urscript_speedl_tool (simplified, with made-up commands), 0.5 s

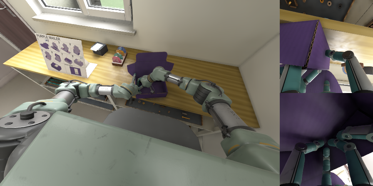R -7 635 443, -53 83 16, -85 -52 -11, 14, tips 0 -16 146, 14 5 146, -13 8 147. L -38 622 407, 17 79 59, -87 40 -28, 81, tips 0 3 141, 25 -16 148, -97 -55 127. Base. Head 15 59. Camera 660, 0 86 51, 100 0 0

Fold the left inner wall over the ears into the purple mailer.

right: speedl(in_tool([0.000, 0.000, 0.000, 0.00, 0.00, 0.00]), a=5)
right: rq_move(172)
right: set_thumb([0.000, 0.000, 0.000])
right: set_index([-0.001, 0.010, -0.001])
right: set_middle([0.000, 0.003, -0.001])
left: speedl(in_tool([-0.001, 0.001, -0.002, 0.00, 0.01, 0.00]), a=5)
left: rq_move(112)
left: set_thumb([0.000, 0.011, 0.017])
left: set_index([-0.011, 0.006, 0.002])
left: set_middle([0.003, -0.003, 0.000])
set_base([0.000, 0.000, 0.000])
set_head([0.00, 0.00])
